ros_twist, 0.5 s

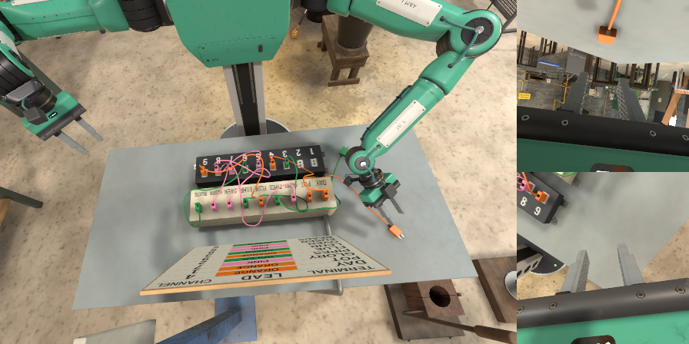R 435 -404 324, 18 19 -97, 69 -72 -1, 38. L 653 421 83, 70 49 -51, -57 82 0, 38. Camera 818 36 818, -44 -2 -90, 9 99 -7

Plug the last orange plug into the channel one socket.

right_twist: {linear: {x: 0.000, y: 0.000, z: 0.000}, angular: {x: 0.00, y: 0.00, z: 0.00}}
right_gripper: {position: 0.038}
left_twist: {linear: {x: 0.015, y: 0.011, z: -0.039}, angular: {x: 0.02, y: -0.03, z: -0.03}}
left_gripper: {position: 0.038}
